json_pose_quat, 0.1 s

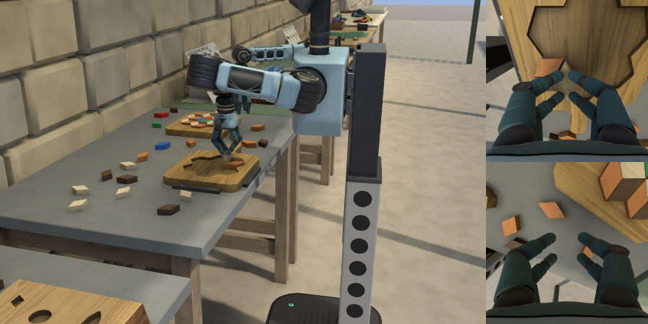R 392 -389 115, 0 1 -100, 44 -90 -1, 31, tips 18 -23 131, 19 24 131, -19 24 131, -19 -24 131. L 355 4 78, 0 0 -100, 100 -9 0, 6, tips 19 9 130, 19 -12 130, -19 -12 130, -19 11 130. Base. Camera -93 1655 672, 22 -91 -35, -97 -23 -1
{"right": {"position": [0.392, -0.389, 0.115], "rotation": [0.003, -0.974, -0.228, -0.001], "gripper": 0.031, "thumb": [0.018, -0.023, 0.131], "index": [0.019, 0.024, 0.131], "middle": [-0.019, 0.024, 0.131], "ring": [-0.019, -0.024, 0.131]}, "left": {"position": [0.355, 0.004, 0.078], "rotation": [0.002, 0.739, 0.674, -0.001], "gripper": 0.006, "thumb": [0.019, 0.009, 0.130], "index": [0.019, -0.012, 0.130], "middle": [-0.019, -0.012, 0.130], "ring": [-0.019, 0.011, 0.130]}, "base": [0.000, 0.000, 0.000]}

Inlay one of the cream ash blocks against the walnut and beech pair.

{"right": {"thumb": [0.018, -0.024, 0.131]}, "left": {"position": [0.354, 0.004, 0.073], "rotation": [0.001, 0.753, 0.658, -0.001], "gripper": 0.000, "thumb": [0.018, 0.001, 0.126], "index": [0.019, 0.002, 0.124], "middle": [-0.019, 0.003, 0.123], "ring": [-0.019, -0.003, 0.123]}}
